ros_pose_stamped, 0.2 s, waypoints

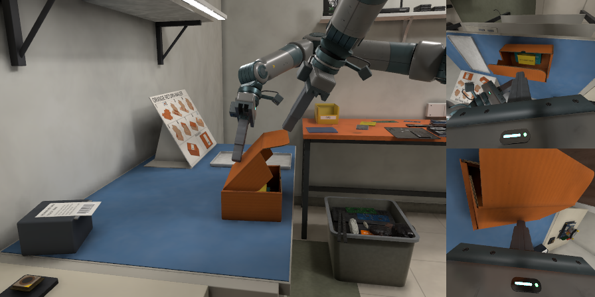R 700 12 127, 12 53 -84, -4 85 53, 0. L 563 58 225, 45 -31 -84, -5 93 -36, 0. Base. Camera 562 947 374, 18 -96 -23, -98 -18 -2
right_pose: {position: {x: 0.7003, y: 0.0125, z: 0.1273}, orientation: {x: -0.001, y: 0.959, z: 0.277, w: 0.063}}
right_gripper: {position: 0.0000}
left_pose: {position: {x: 0.5626, y: 0.0577, z: 0.2254}, orientation: {x: -0.065, y: 0.957, z: -0.175, w: 0.221}}
left_gripper: {position: 0.0000}
base: {forward: 0.0000, left: 0.0000, turn_left: 0.000}

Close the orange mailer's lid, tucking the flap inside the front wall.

right_pose: {position: {x: 0.6987, y: 0.0126, z: 0.1237}, orientation: {x: -0.002, y: 0.960, z: 0.273, w: 0.067}}
left_pose: {position: {x: 0.5655, y: 0.0272, z: 0.2195}, orientation: {x: -0.063, y: 0.957, z: -0.180, w: 0.218}}
base: {forward: 0.0000, left: 0.0001, turn_left: 0.000}
